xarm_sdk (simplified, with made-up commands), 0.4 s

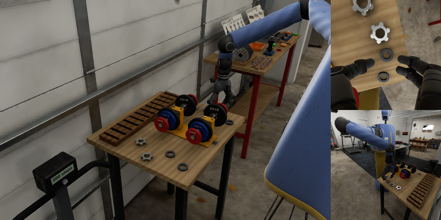R 669 -378 53, 0 0 -100, -19 -98 0, 54, tips 0 -40 166, 15 38 165, -15 37 164. Base. Camera -74 807 831, 61 -62 -50, -71 -70 1
arm.set_servo_cartesian([669.3, -378.0, 52.7, 179.8, 0.2, -11.1])
arm.set_gripper_position(303)
arm.move_thumb(0.0, -39.5, 166.4)
arm.move_index(15.2, 37.7, 165.0)
arm.move_middle(-15.2, 36.8, 163.9)
base.move(0.0, 0.0, 0.0)

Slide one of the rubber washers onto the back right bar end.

arm.set_servo_cartesian([672.1, -382.6, 32.9, 179.9, 0.2, -11.7])
arm.set_gripper_position(269)
arm.move_thumb(0.0, -35.6, 164.6)
arm.move_index(15.2, 33.4, 162.8)
arm.move_middle(-15.2, 32.8, 162.3)
